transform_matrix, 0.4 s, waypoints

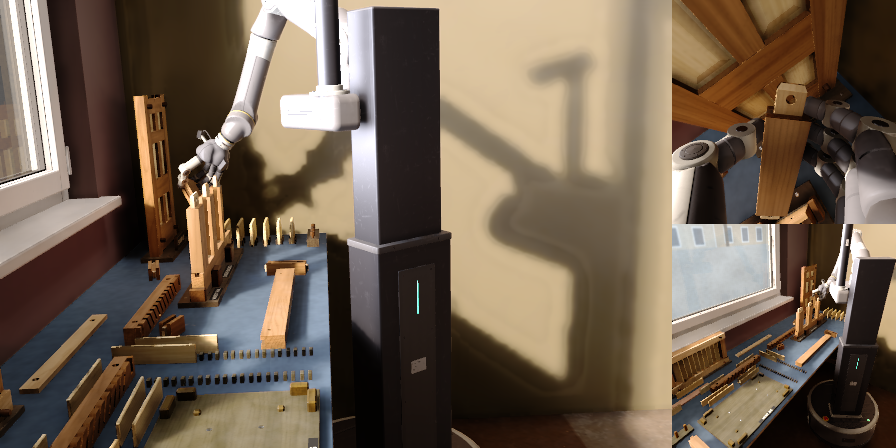R 722 203 224, 50 48 -72, 39 -87 -31, 39, tips 0 -30 175, 30 27 177, 0 32 178, -30 30 178. Base. Camera -1324 981 529, 82 -53 -21, -55 -83 -4
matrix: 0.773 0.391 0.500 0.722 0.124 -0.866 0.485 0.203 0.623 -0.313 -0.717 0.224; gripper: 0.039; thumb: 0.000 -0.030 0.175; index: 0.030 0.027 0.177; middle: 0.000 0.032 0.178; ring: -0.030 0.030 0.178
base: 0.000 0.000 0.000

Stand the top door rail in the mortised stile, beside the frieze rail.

matrix: 0.421 0.702 0.574 0.689 0.197 -0.688 0.698 0.186 0.885 -0.181 -0.428 0.272; gripper: 0.024; thumb: 0.000 -0.008 0.168; index: 0.030 0.018 0.174; middle: 0.000 0.016 0.174; ring: -0.030 0.018 0.174
